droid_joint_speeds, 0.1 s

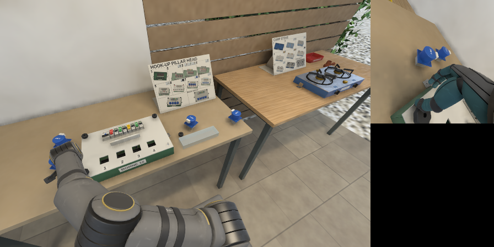R joints -78 54 -56 78 47 34 -3, 504 385 78, 0 0 -100, 94 35 -1, 42, tips 20 11 104, 18 65 105, 4 66 105. Torso joints 507. Base. Camera 13 127 663, 65 -31 -70, -43 -90 0

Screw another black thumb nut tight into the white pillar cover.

[-0.19, -0.37, -0.02, 0.55, -0.04, -0.20, -0.22, 0.55, 0.000, 0.000, 0.000, 0.000, 0.000, 0.000, 0.000, 0.000, 0.000, 0.000, 0.000, 0.000, 0.00]
